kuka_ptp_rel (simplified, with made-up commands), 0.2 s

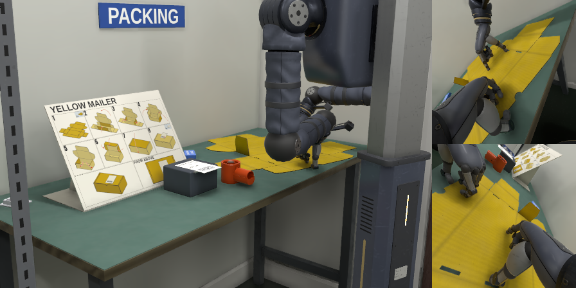R joints 30 28 -37 71 76 -72 -78, 508 -168 13, 2 1 -100, -1 100 0, 69, tips 12 -11 122, 13 104 124, 6 43 74, -10 40 67, -22 39 59. L joints -3 3 -62 100 -34 -67 53, 322 -93 -2, 10 -3 -99, -96 25 -11, 19, tips 18 -23 107, 17 -69 107, 6 -43 74, -10 -40 67, -22 -39 60. Torso joints 761. Base. Camera -1000 1033 486, 84 -48 -23, -50 -87 0

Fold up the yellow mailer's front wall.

R: PTP_REL {A1 -0.03, A2 0.03, A3 0.00, A4 0.10, A5 -0.02, A6 0.00, A7 0.06}
R: GRIP(54.3)
R: SET_thumb({thumb_x 2.8, thumb_y -0.1, thumb_z -0.3})
R: SET_index({index_x 1.2, index_y 0.6, index_z -0.1})
L: PTP_REL {A1 -0.04, A2 -0.03, A3 -0.02, A4 0.25, A5 -0.01, A6 -0.21, A7 -0.14}
L: GRIP(15.8)
L: SET_thumb({thumb_x -1.4, thumb_y -0.9, thumb_z -0.1})
